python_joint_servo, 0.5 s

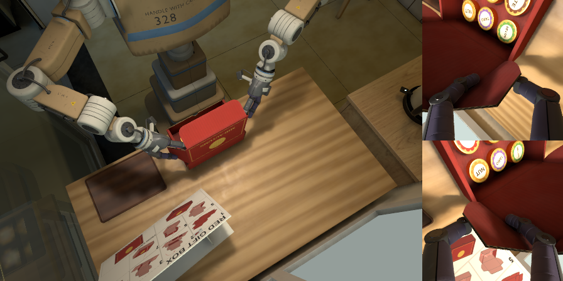R joints 94 51 -88 95 -59 9 70, 501 -229 959, 31 49 -81, 28 77 57, 38, tips 0 -28 146, 0 27 147. L joints 95 21 -90 93 -57 -7 96, 494 30 959, 34 -48 -81, -32 75 -58, 38, tips 0 27 146, 0 -27 147. Torso joints 473. Base. Camera 785 -264 1808, -31 16 -94, 49 87 -1
right.servo_j([1.642, 0.885, -1.532, 1.657, -1.030, 0.161, 1.215])
right.gripper.move(0.038)
right.move_thumb(0.000, -0.028, 0.146)
right.move_index(0.000, 0.027, 0.147)
left.servo_j([1.662, 0.374, -1.571, 1.630, -0.989, -0.125, 1.675])
left.gripper.move(0.038)
left.move_thumb(0.000, 0.027, 0.146)
left.move_index(0.000, -0.027, 0.147)
torso.move(0.473)
base.move(0.000, 0.000, 0.000)

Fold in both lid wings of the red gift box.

right.servo_j([1.504, 0.994, -1.487, 1.994, -0.838, -0.224, 1.527])
right.move_thumb(0.000, -0.027, 0.146)
left.servo_j([1.587, 0.332, -1.575, 1.846, -0.985, -0.558, 2.039])
left.move_thumb(0.000, 0.028, 0.147)
left.move_index(0.000, -0.027, 0.146)
torso.move(0.478)
